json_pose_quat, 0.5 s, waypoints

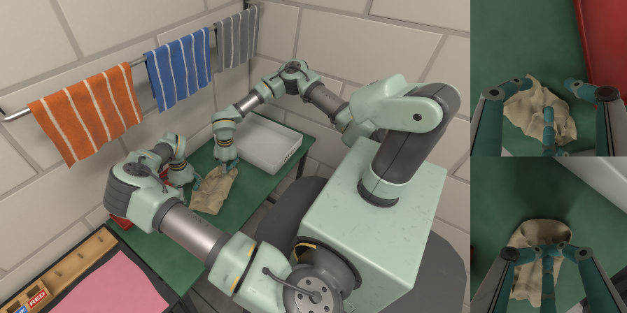R 512 -129 857, 0 0 -100, -100 0 0, 0, tips 0 -7 142, 6 2 141, -7 3 142. L 554 56 871, 0 -1 -100, 99 17 0, 56, tips 0 36 147, 31 -18 147, -31 -18 147. Base. Camera 49 362 1625, 45 -53 -72, -78 -62 -3
{"right": {"position": [0.512, -0.129, 0.857], "rotation": [0.000, 0.707, -0.707, 0.000], "gripper": 0.000, "thumb": [0.000, -0.007, 0.142], "index": [0.006, 0.002, 0.141], "middle": [-0.007, 0.003, 0.142]}, "left": {"position": [0.554, 0.056, 0.871], "rotation": [0.003, 0.644, 0.765, -0.001], "gripper": 0.056, "thumb": [0.000, 0.036, 0.147], "index": [0.031, -0.018, 0.147], "middle": [-0.031, -0.018, 0.147]}, "base": [0.000, 0.000, 0.000]}

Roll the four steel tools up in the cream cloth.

{"right": {"position": [0.511, -0.129, 0.858], "gripper": 0.025, "thumb": [0.000, 0.014, 0.127], "index": [-0.020, -0.011, 0.118], "middle": [0.021, -0.012, 0.118]}}
